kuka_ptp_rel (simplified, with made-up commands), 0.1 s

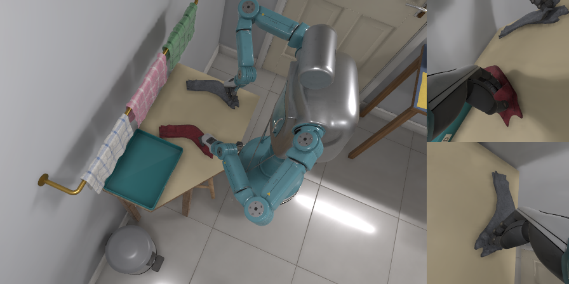R joints 103 27 -115 130 -112 85 -32, 357 -104 843, -26 22 -94, 71 -62 -34, 0, tips 15 40 125, 23 49 125, 4 50 125. L joints 67 62 -84 125 43 -45 34, 436 171 818, 3 -3 -100, -75 66 -4, 30, tips 15 -27 124, 21 -73 125, 4 -71 125. Torso joints 258. Base. Camera 464 761 2213, -3 -41 -91, -99 -14 10

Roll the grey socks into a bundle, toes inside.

R: PTP_REL {A1 -0.07, A2 1.21, A3 0.34, A4 -0.47, A5 0.88, A6 -1.23, A7 -1.82}
R: GRIP(0.3)
L: GRIP(30.8)
